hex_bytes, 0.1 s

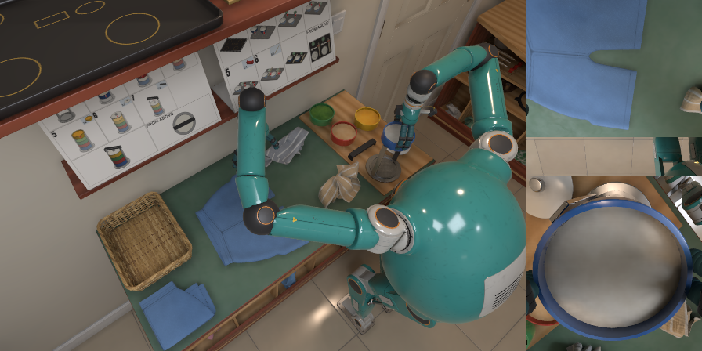R 454 926 794, 0 100 1, -7 1 -100, 102, tips 0 -61 146, 12 58 147, -12 58 147. L -44 861 656, 1 100 -1, 84 0 55, 126, tips 0 75 145, 12 -74 147, -12 -74 147. Base. Camera 1148, -2 83 56, 100 3 0

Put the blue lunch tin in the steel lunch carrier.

7FB8018898008008004EB800800800800800800800800800800800800800800800000800800800800800800800800800800800800
